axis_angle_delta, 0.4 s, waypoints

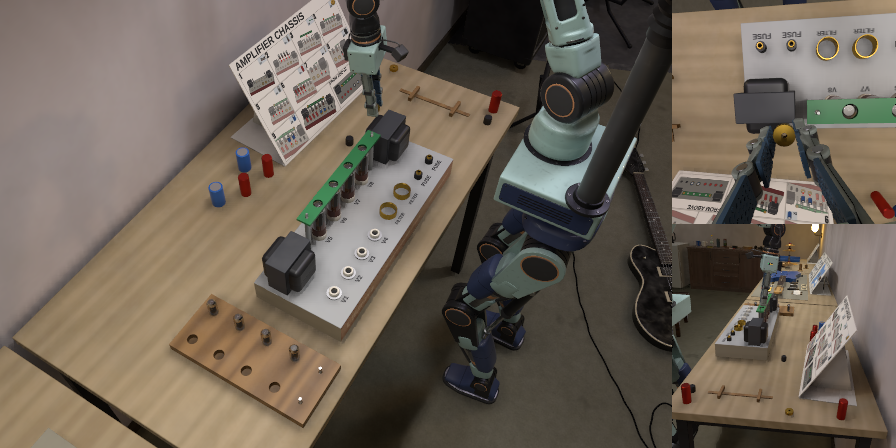R 433 117 1060, -11 -7 -99, -24 97 -4, 25. Base. Camera -79 1118 2040, 32 -52 -79, -85 -52 0

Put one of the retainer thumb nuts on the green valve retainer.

position: -2.3 3.7 -0.4; rotation: 0.10 0.18 0.98 14.1; gripper: 1.3
base: 0.0 0.0 0.0
